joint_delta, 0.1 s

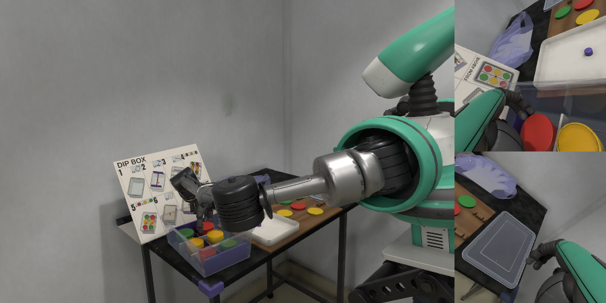R joints -32 56 64 140 74 -85 18, 353 -386 998, 1 -1 -100, 100 1 1, 66, tips 15 6 125, 24 88 126, 6 87 126, -10 40 66, -22 39 60. L joints 78 56 -77 74 107 -56 -47, 596 281 846, 0 0 -100, -57 82 0, 60, tips 15 -9 124, 24 -84 126, 6 -84 125, -10 -42 57, -22 -42 51. Torso joints 225. Base. Camera -221 845 1341, 74 -62 -24, -65 -76 -5

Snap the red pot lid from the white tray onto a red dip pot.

R500500500500500500500501t500500500i500500500m500500500l500500500 L508502500506493492510501t500500500i500500500m500499500r500501507l501502506 B500500500
